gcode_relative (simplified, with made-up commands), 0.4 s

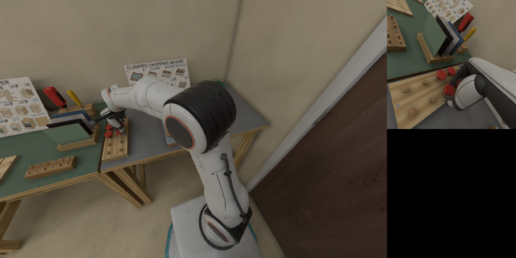R 611 360 63, 1 0 -100, 82 57 1, 17, tips 21 38 177, 21 93 178, 9 62 103, -14 57 92, -30 56 83. Base. Head -19 47. Camera 17 131 595, 65 -23 -73, -33 -94 0

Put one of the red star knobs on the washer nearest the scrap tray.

G91 G1 X9.0 Y-34.5 Z26.8 A0.0 B0.0 C0.7 S2.5
M100 (thumb) 0.2 4.0 -0.9
M100 (index) 0.5 -1.7 -1.0
M100 (middle) 0.2 0.3 -5.5
M100 (ring) 0.1 0.0 -4.7
M100 (little) 0.0 1.1 -3.9
